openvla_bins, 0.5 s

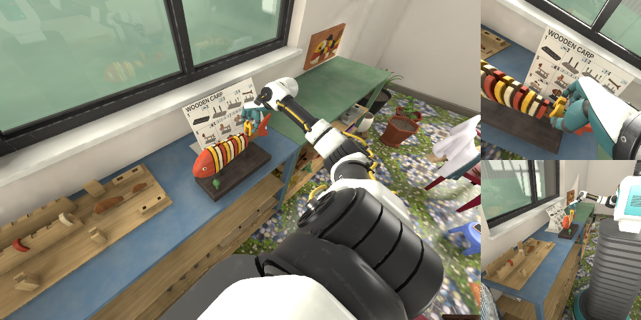R 34 -141 799, -16 75 64, -68 -55 48, 25, tips 15 18 124, 15 71 126, 6 45 63, -10 43 56, -22 42 51. Base. Head -43 49. Camera 740, 0 -65 -76

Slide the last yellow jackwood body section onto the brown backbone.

127 138 139 133 133 124 27 128 128 128 128 128 128 128 128 128 128 128 128 128 128 128 128 128 128 128 128
